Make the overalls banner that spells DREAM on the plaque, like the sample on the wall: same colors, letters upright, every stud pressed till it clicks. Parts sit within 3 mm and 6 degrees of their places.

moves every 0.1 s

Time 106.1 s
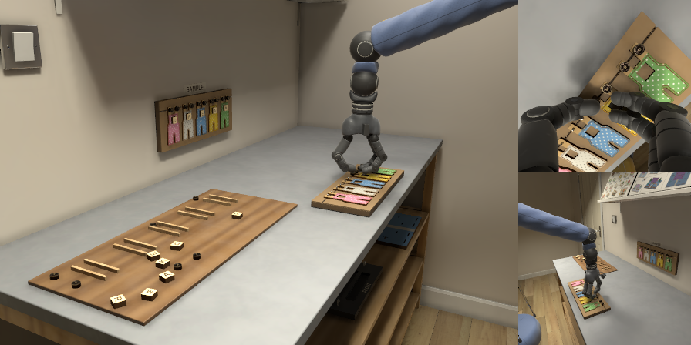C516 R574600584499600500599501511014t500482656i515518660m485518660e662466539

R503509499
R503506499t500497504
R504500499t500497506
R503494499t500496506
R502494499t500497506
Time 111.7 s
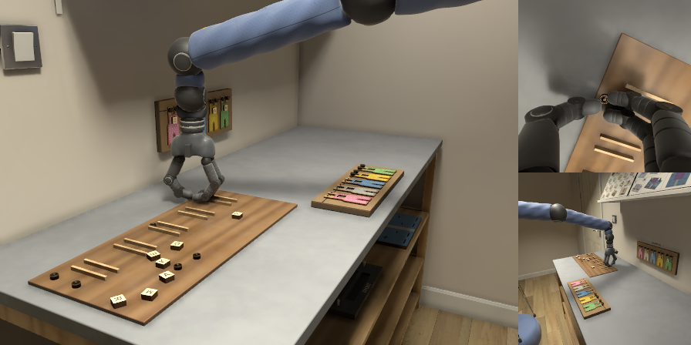C516 R459604536500600500599500485005t500484659i515513660m485509660e557481499

Rt500505498i500496499m500500499
Rt500504498
Ri500496498
hold
Rm500499500
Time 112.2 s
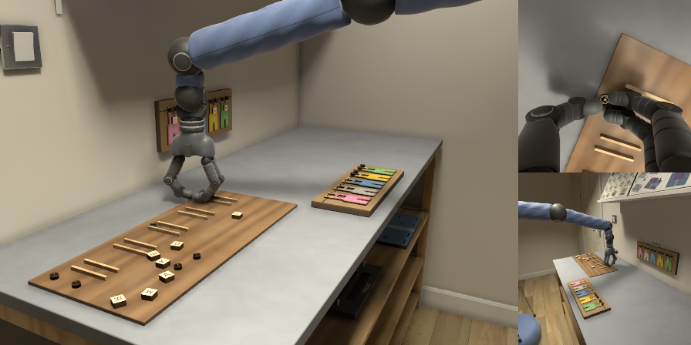C516 R459604536500600500599500485004t500485659i515514661m485509659e557481499

hold
hold
R501493499
R503486499
R511476501
R522471505
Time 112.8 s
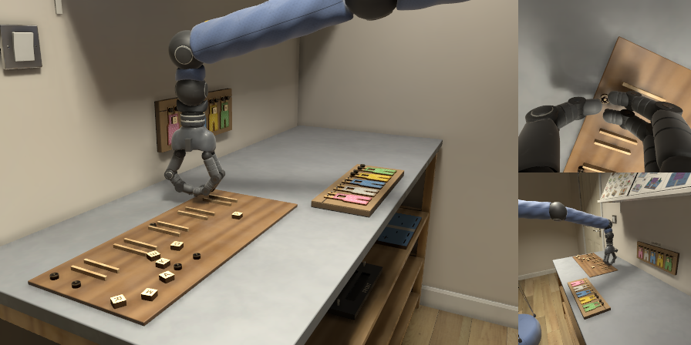C516 R461599536500600500599500485004t500485659i515514661m485508659e560478503

R540478512e535477532
R554489517e548479536
R563496519
R564498519
R562499518
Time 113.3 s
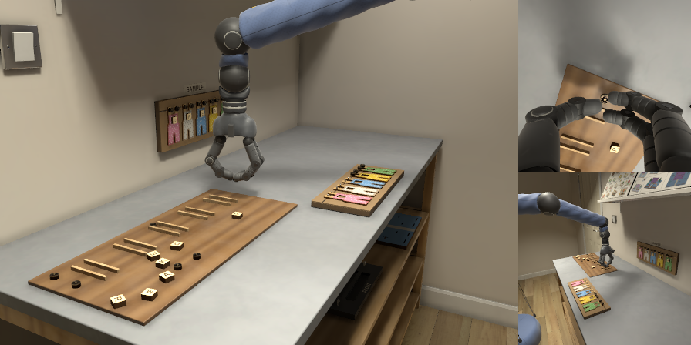C516 R488593545499600501599501485004t500485659i515514661m485508659e589467523

R562498519
R562498519
R562499519
R561499519
R562499519e550496513
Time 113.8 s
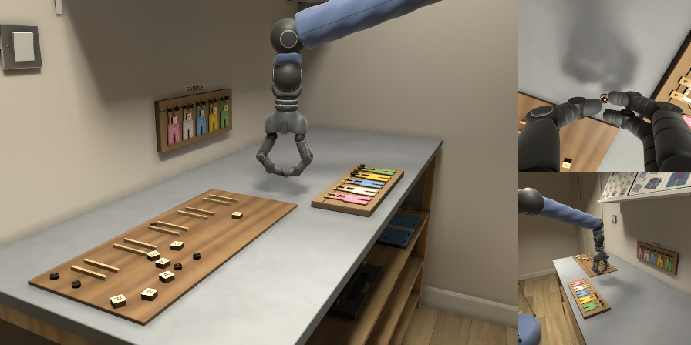C516 R521593556499600500599501485004t500485659i515514661m485508659e621465535

R562498519
R561497519
R559499518
R555499517
R547500514
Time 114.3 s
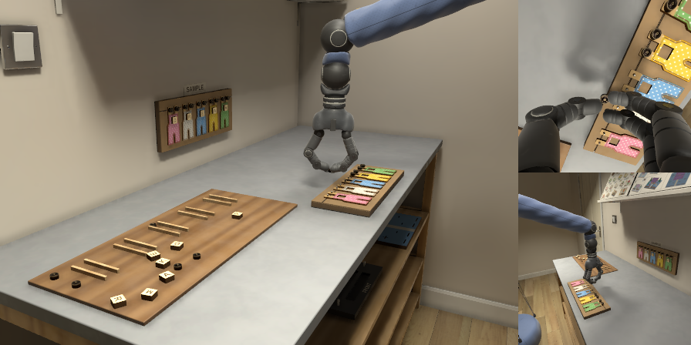C516 R553593566499600500599501485004t500485659i515514661m485508659e650463539

R538502511
R524505506
R513507503
hold
R502500500i500495497
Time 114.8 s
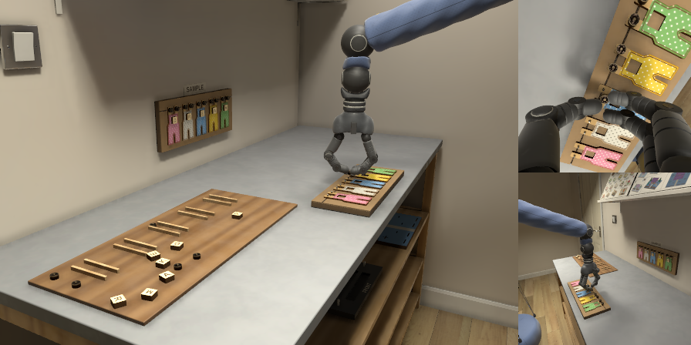C516 R565597570500600500599500485004t500485659i515514661m485508659e660465539

hold
hold
R500498498
hold
R499498498
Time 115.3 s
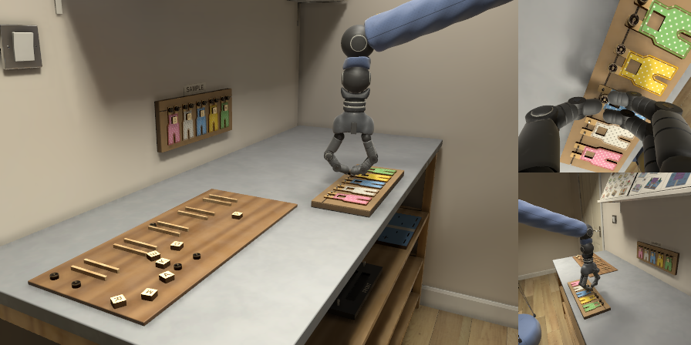C516 R565596570500600500599500485004t500485659i515514661m485508659e660465539

R498498498
hold
hold
hold
R501500502
R501502505
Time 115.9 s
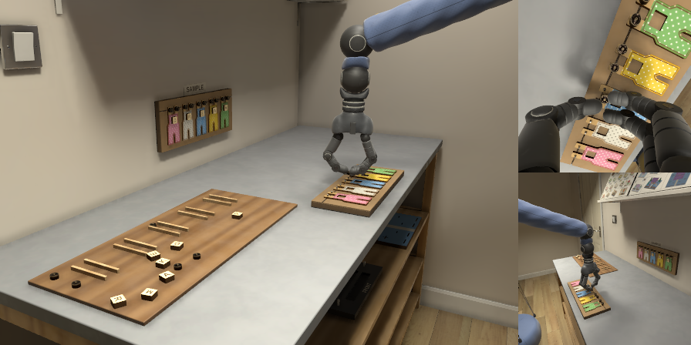C516 R565597571500600500599500485004t500485659i515514661m485508659e659465539

R500503505
R500503503
R500502500
R500501498
R500501498
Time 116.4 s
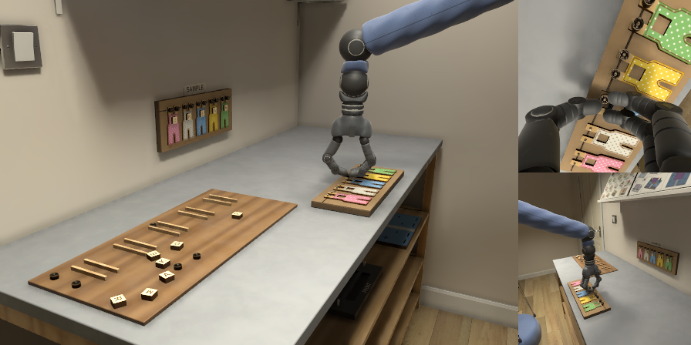C516 R565599572500600500599500485004t500485659i515514661m485508659e658466539

R500502499
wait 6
R501498499
hold
hold
hold
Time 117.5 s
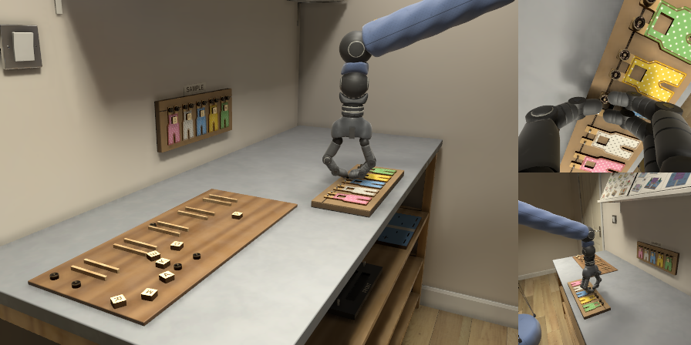C516 R565600573500600500599500485004t500485659i515514660m485508659e658466539

Rt500502500i500497499
Rt500499500i500499500
Rt500498500i500502500m500502500
Rt500497500i500503500m500503500
R500496498t500496500i500505500m500508501
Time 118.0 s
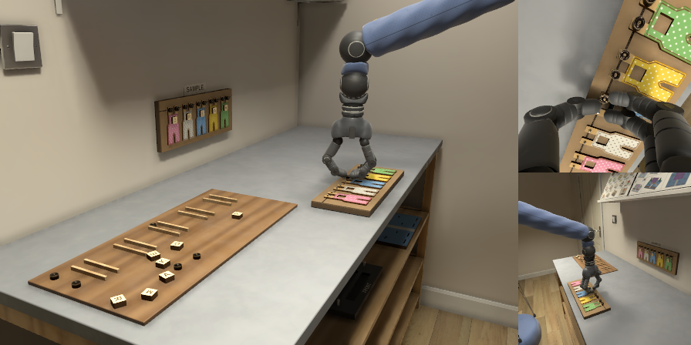C516 R565600573500600500599500485008t500483659i515516660m485510659e658466539

R500495498i500503500m500508501
R501494499
R503494500
R507495501
R510497501
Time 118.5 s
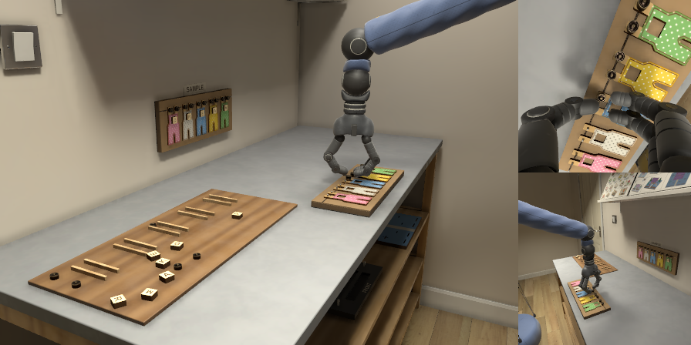C516 R567598573500600500599500485015t500480659i515518660m485518660e659465539

R510498501
R507500501
R504502500
R502505499
R500507499
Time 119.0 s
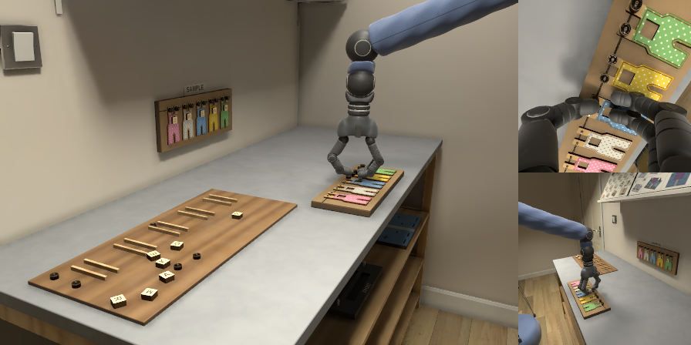C516 R569599574500600500599500485014t500481658i515518660m485518660e662466539

R501509499
R502509499
R503506499
R504500499t500497505
R504493498t500496505
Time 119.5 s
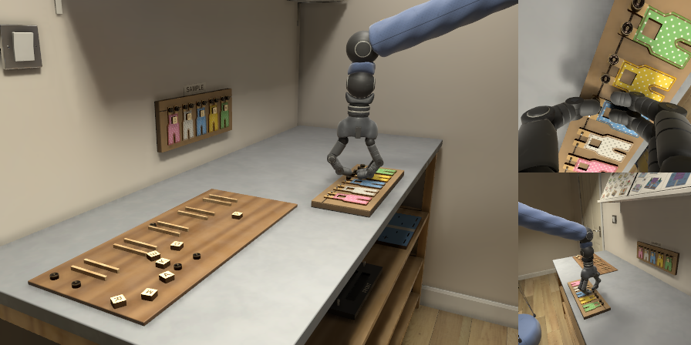C516 R569600574499600500599501485014t500482657i515518660m485518660e662467539

R502493498t500496505
hold
R500497498t500500499
Rt500501499
R500497498
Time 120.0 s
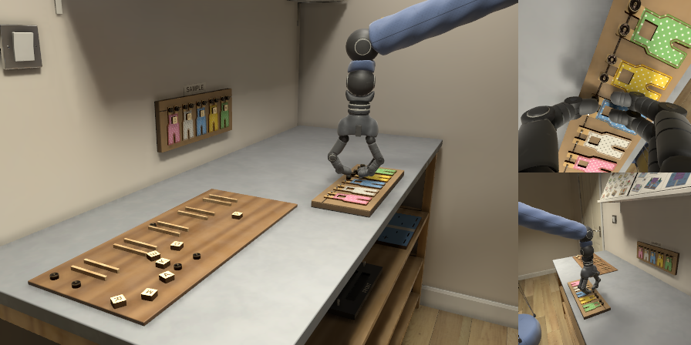C516 R569599574500600500599500485016t500479660i515518660m485518660e662466539

R499490496t500501499
R495484492
R483484478
R471489462
R462494452
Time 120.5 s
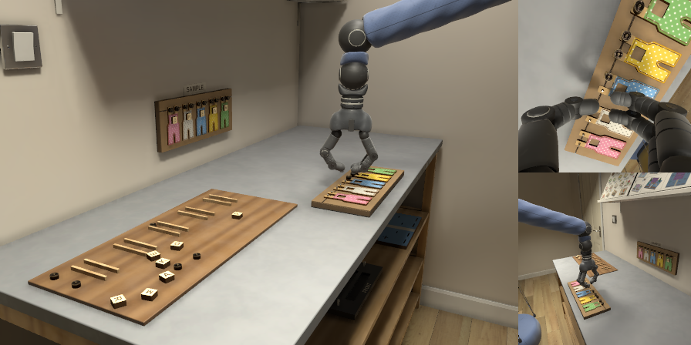C516 R562593565500600500599500485015t500480659i515518660m485518660e659465539

R457497447e463502501
R458499446e460502500
R457498445e459502498
R458498445e456504497
R457498445e454504495
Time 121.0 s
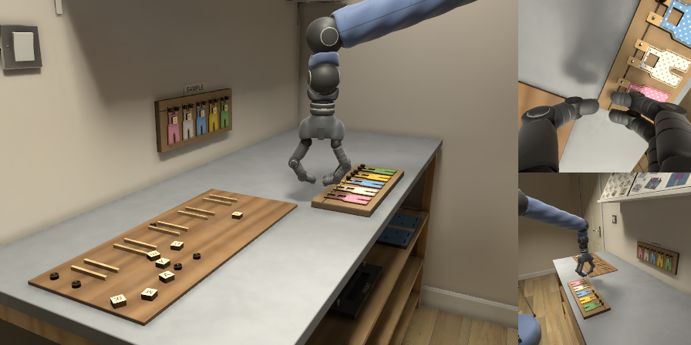C516 R537593534500600500599500485015t500480659i515518660m485518660e639465538

R457499446
R457498445
R457498446
R457499446500500500500e449506486
R457499445e447505483
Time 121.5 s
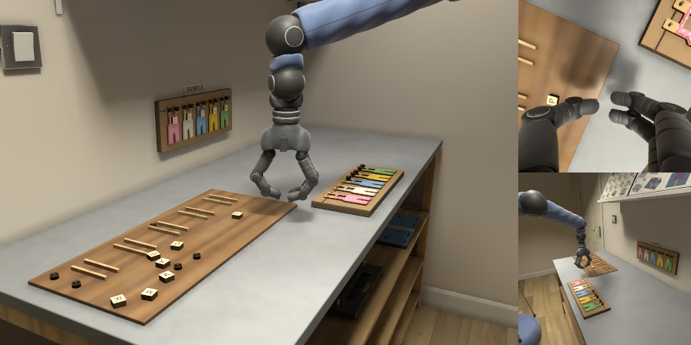C516 R513593505500600500599500485015t500480659i515518660m485518660e612467533

R458498446e449504481
R457498446
R457499445
R457498446
R458498446
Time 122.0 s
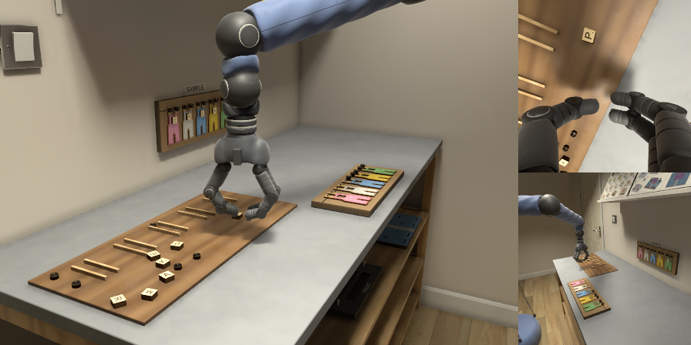C516 R489593476500600500599500485015t500480659i515518660m485518660e584470520

R458499446e449503467
R460500448e449492464
R465504456e456493466
R474509467e468503473
R487513481
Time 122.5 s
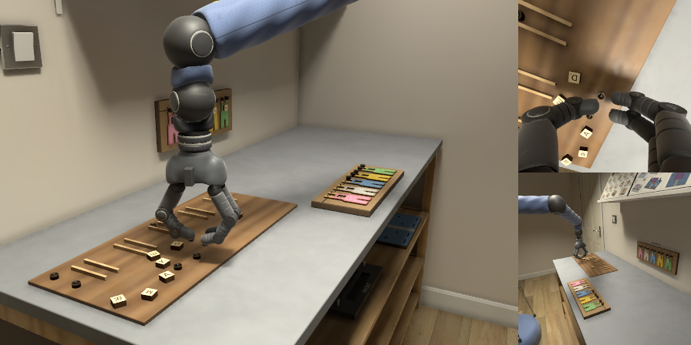C516 R471596454501600500599499485015t500480659i515518660m485518660e560469503

R495513493
R500509498
hold
hold
hold
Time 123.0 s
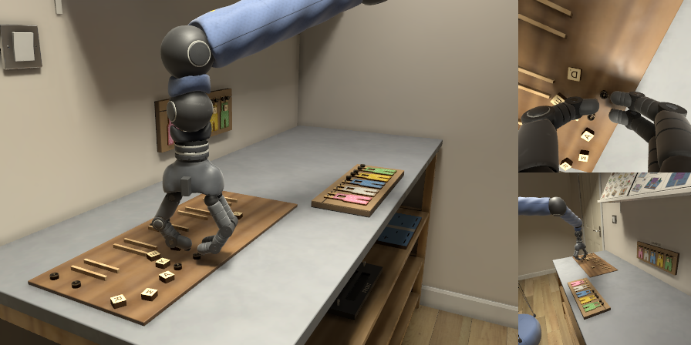C516 R471600453500600500599500485015t500480659i515518660m485518660e558472501

hold
hold
R501500500
R501500500
hold
hold
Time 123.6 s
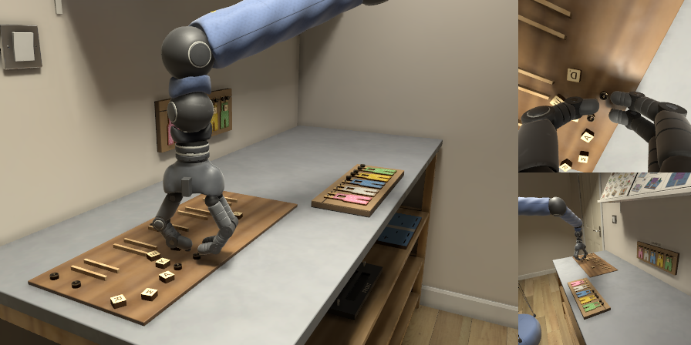C516 R471600453500600500599500485015t500480659i515518660m485518660e558472502

R500502499
R499506498
R499507498
R500505498
R500504499
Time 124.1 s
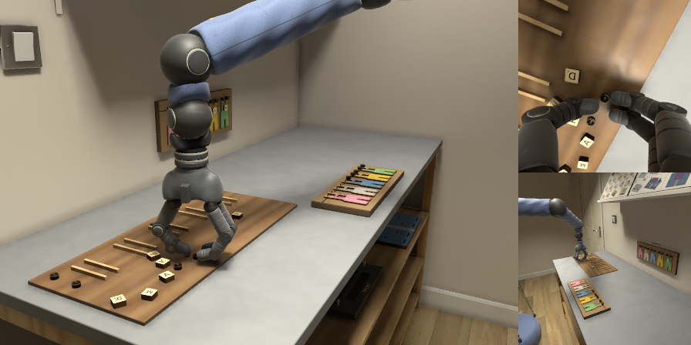C516 R470603453500600500599500485015t500480659i515518660m485518660e558474501

R500502499t500504500i500495500m500496500
Rt500505500m500495500
R501500498t500505500i500495500m500495500
Rt500504500i500494500m500495500
Rt500499500i500499500m500495500
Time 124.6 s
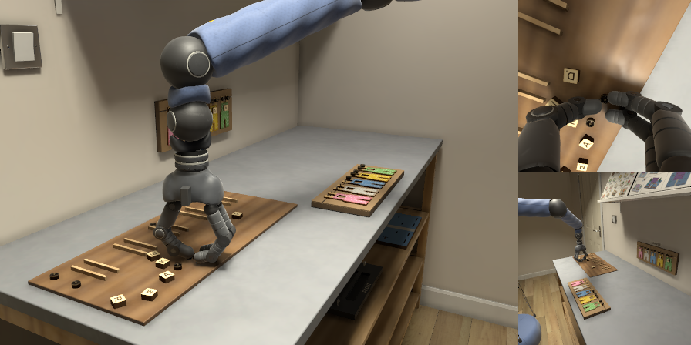C516 R470604453500600500599500485005t500485659i515513661m485511660e557474501

Rm500495500
Rt500501499i500498499m500500499
Rt500504498i500497498m500500499
R500499499t500505498i500496498m500500499
R500496499
R500490499
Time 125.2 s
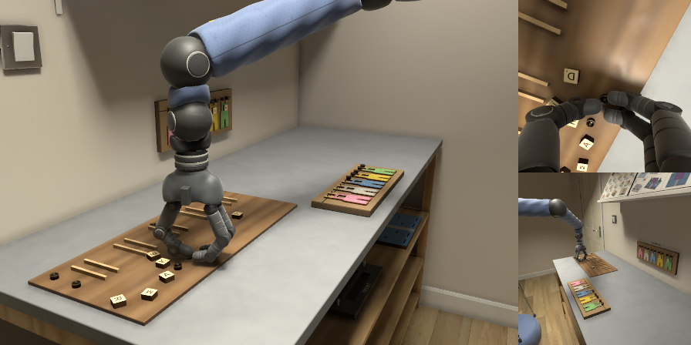C516 R470604453500600500599500485004t500485659i515513661m485509659e557474501

R504481503
R511472511
R522473525
R533484538
R540494547
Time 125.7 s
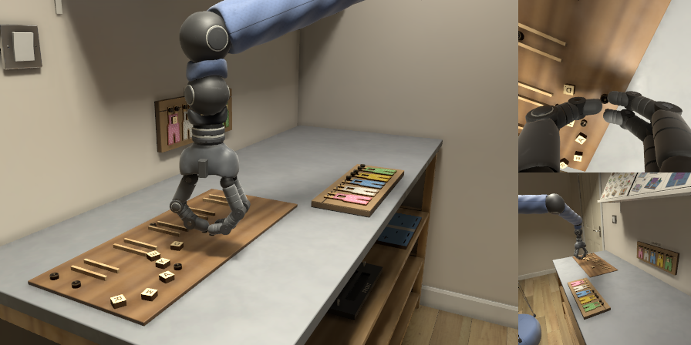C516 R479594463500600500599500485004t500485659i515514661m485509659e569468510

R541498550
R541499550
R542499550
R542498549e545491524
R543498550e546491522
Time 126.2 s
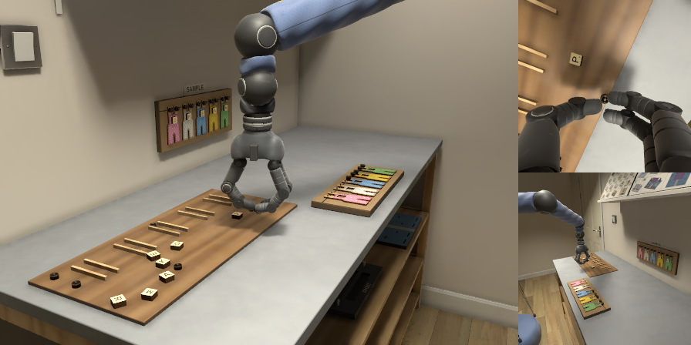C516 R501593491500600500599500485004t500485659i515514661m485509659e595465526

R542498548e547495519
R542499549e547497517
R542499550e547498515
R542499550e547499514
R542498549e545500510
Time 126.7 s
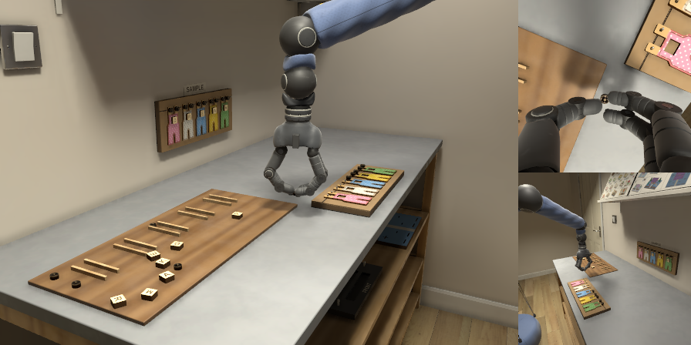C516 R525594519500600500599500485004t500485659i515514661m485509659e622462535

R541497549e544499509
R541498549e541498507
R542499549e538500504
R540498548e537500504
R540499548e533501502
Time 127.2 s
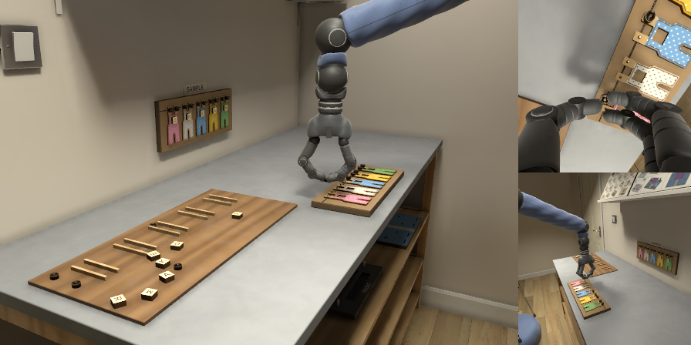C516 R547593546500600500599500485004t500485659i515514661m485509659e645461539

R536499543
R530500535
R522503525
R513506514
R506506506
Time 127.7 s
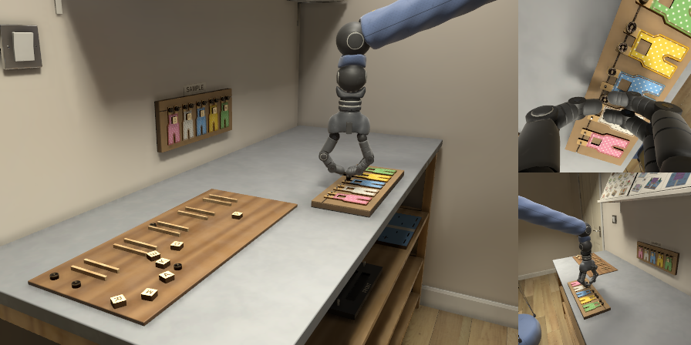C516 R561596563500600500599500485004t500485659i515514661m485509659e656462539

hold
hold
hold
hold
hold
R499498498
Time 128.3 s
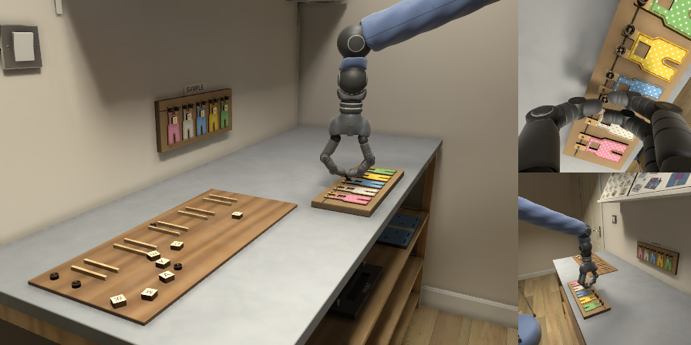C516 R562596564500600500599500485004t500485659i515514661m485509659e657462539

R499498497
hold
hold
hold
R500500503
R500502506
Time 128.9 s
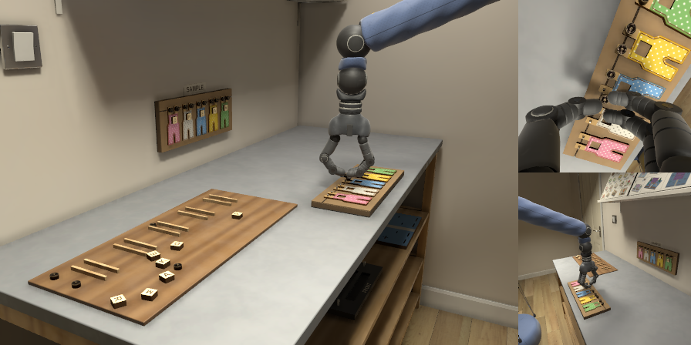C516 R561597564500600500599500485004t500485659i515514661m485509659e656462539

R500503505
R501503503
R501502500
R501502499
R500502498
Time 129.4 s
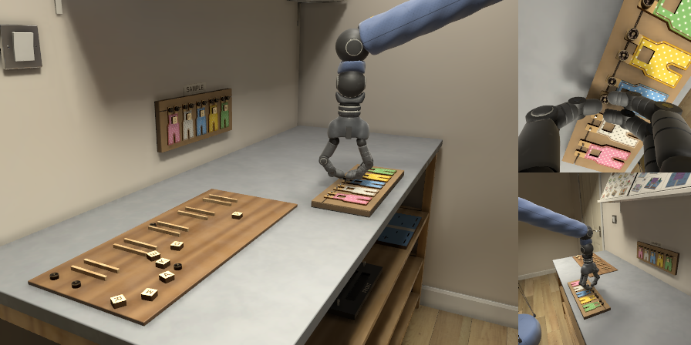C516 R561599566500600500599500485004t500485659i515514661m485509659e655463539

R500501498
R500500499
hold
hold
hold
Rt500502499i500497499
